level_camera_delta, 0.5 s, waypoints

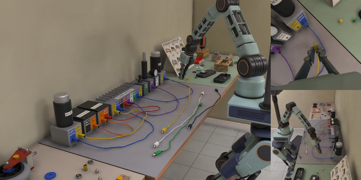R 299 577 1931, -20 93 32, 84 0 54, 12. Base. Camera 661, -1 33 95, 100 3 0

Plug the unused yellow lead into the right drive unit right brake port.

R442507542500457501488 B500500500
